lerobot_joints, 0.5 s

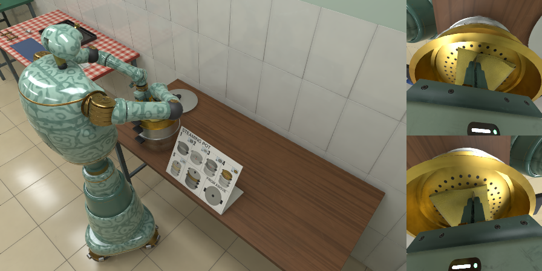R joints 70 24 -98 90 97 -76 1, 417 -49 226, -3 19 -98, -100 1 3, 3. L joints 70 24 -97 87 98 -76 -3, 427 56 223, -4 -20 -98, 100 0 -4, 2. Torso joints 508. Base. Camera -357 -1193 1462, 49 49 -72, 70 -72 -1
{"right_j1.pos": 70.2, "right_j2.pos": 23.5, "right_j3.pos": -97.7, "right_j4.pos": 90.2, "right_j5.pos": 96.6, "right_j6.pos": -76.0, "right_j7.pos": 1.0, "right_grip.pos": 3, "left_j1.pos": 69.7, "left_j2.pos": 23.8, "left_j3.pos": -96.7, "left_j4.pos": 87.4, "left_j5.pos": 98.5, "left_j6.pos": -76.1, "left_j7.pos": -3.3, "left_grip.pos": 2, "t1.pos": 507.7, "forward.pos": 0.0, "left.pos": 0.0, "turn_left.pos": 0.0}

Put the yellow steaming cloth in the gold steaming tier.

{"right_j1.pos": 69.0, "right_j2.pos": 23.4, "right_j3.pos": -98.2, "right_j4.pos": 90.3, "right_j5.pos": 94.9, "right_j6.pos": -75.0, "right_j7.pos": 1.3, "right_grip.pos": 38, "left_j1.pos": 68.6, "left_j2.pos": 23.9, "left_j3.pos": -97.0, "left_j4.pos": 87.6, "left_j5.pos": 97.0, "left_j6.pos": -75.1, "left_j7.pos": -3.1, "left_grip.pos": 39, "t1.pos": 507.8, "forward.pos": -0.1, "left.pos": 0.2, "turn_left.pos": 0.0}
